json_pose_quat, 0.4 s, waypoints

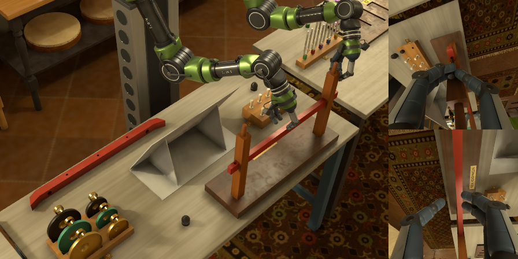R 628 -51 293, 3 14 -99, -100 4 -2, 30, tips 0 -24 145, 12 23 146, -12 23 147. L 630 260 311, -2 -20 -98, 92 -39 6, 4, tips 0 11 144, 12 -4 143, -12 -16 147. Base. Camera 1314 -1160 1587, -49 49 -72, 70 71 1
{"right": {"position": [0.628, -0.051, 0.293], "rotation": [0.059, -0.693, 0.717, 0.043], "gripper": 0.030, "thumb": [0.000, -0.024, 0.145], "index": [0.012, 0.023, 0.146], "middle": [-0.012, 0.023, 0.147]}, "left": {"position": [0.630, 0.260, 0.311], "rotation": [0.079, 0.833, 0.544, -0.062], "gripper": 0.004, "thumb": [0.000, 0.011, 0.144], "index": [0.012, -0.004, 0.143], "middle": [-0.012, -0.016, 0.147]}, "base": [0.000, 0.000, 0.000]}

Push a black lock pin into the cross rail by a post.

{"left": {"position": [0.630, 0.257, 0.306], "rotation": [0.081, 0.832, 0.545, -0.060], "gripper": 0.000, "thumb": [0.000, 0.004, 0.141], "middle": [-0.012, -0.001, 0.141]}}
